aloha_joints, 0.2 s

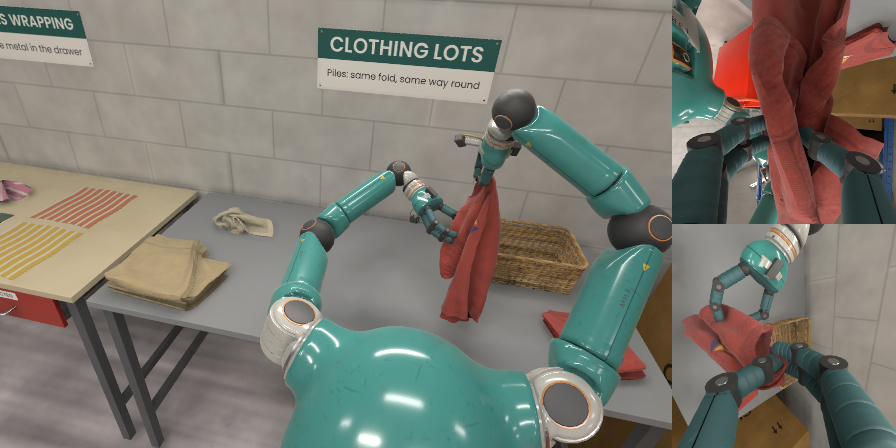R joints 159 55 -68 86 -84 105 -117, 510 -69 466, 61 5 -79, 79 4 61, 0, tips 0 -7 144, 12 -4 143, -12 5 147. L joints 112 41 -43 62 -38 92 26, 509 -41 297, -53 -77 -35, 83 -56 -1, 28, tips 0 23 146, 12 -23 146, -12 -22 146. Torso joints 356. Base. Camera -399 9 828, 82 24 -52, 31 -95 4
[1.951, 0.710, -0.756, 1.086, -0.661, 1.610, 0.460, 0.22, 0.000, 0.023, 0.146, 0.012, -0.023, 0.146, -0.012, -0.022, 0.146, 2.781, 0.966, -1.195, 1.494, -1.473, 1.832, -2.041, 0.00, 0.000, -0.007, 0.144, 0.012, -0.004, 0.143, -0.012, 0.005, 0.147, 0.356, 0.000, 0.000, 0.000]

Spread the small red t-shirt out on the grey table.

[1.950, 0.711, -0.756, 1.086, -0.661, 1.610, 0.460, 0.16, 0.000, 0.018, 0.146, 0.012, -0.019, 0.146, -0.012, -0.017, 0.146, 2.781, 0.966, -1.195, 1.494, -1.473, 1.832, -2.042, 0.00, 0.000, 0.016, 0.130, 0.012, -0.017, 0.136, -0.012, -0.018, 0.135, 0.356, 0.000, 0.000, 0.000]
